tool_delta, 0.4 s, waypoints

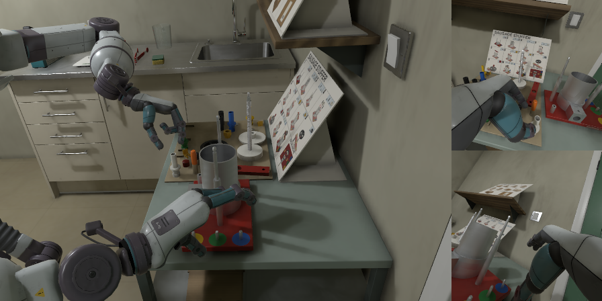R -34 445 481, 56 67 49, 64 -72 26, 119, tips 21 -14 152, 30 130 154, 6 130 154. L -192 463 862, 25 77 -58, -92 1 -39, 25, tips 21 -26 153, 22 -89 155, 9 -55 93. Base. Camera 1419, -3 51 86, 100 6 0

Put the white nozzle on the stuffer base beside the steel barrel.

R500500500500500500500t500500500i500500500m500500500 L499499505500500500501t500500500i500500500m500500500 B500500500
